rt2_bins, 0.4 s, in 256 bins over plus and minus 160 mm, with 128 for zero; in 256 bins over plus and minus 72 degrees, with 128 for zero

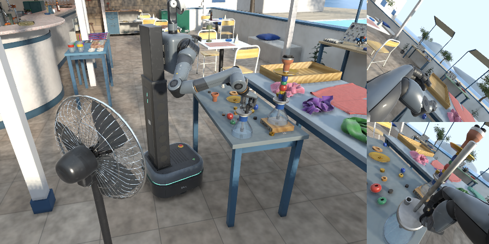R 206 -613 892, 5 9 -100, 100 2 5, 10, tips 16 33 123, 25 60 124, 6 60 123, -14 43 56. L 476 379 1110, 42 -89 -17, -90 -43 0, 36, tips 17 -20 124, 26 -73 125, 6 -73 124, -13 -40 67. Base. Camera -740 -1641 1492, 41 79 -45, 88 -47 -1

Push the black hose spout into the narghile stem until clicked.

0 131 123 144 125 126 128 255 128 128 128 128 128 128 128 128 128 128 128 128 128 128 128 128 128 128 159 128 128 128 128 128 128 128 128 128 128 128 128 128 128 128
